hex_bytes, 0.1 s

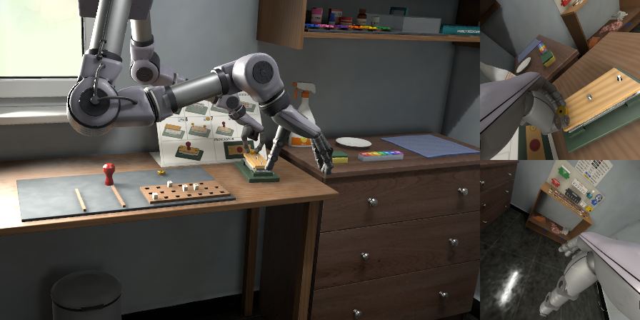R 140 341 1108, 0 100 0, 99 0 15, 96, tips 15 -12 123, 26 105 124, 5 106 125, -16 106 122, -40 102 103. L 76 541 1922, 0 100 0, -96 0 -29, 17, tips 16 -31 124, 22 -63 125, 5 -63 125, -12 -41 58, -27 -39 53. Base. Camera 1413, 2 29 96, 100 -6 0

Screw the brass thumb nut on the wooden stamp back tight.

8008008008008008000008008008008008008008008008008008008008008008008067FE8027DF802A04FA2800800800800800800800800800800800800800800800800800800
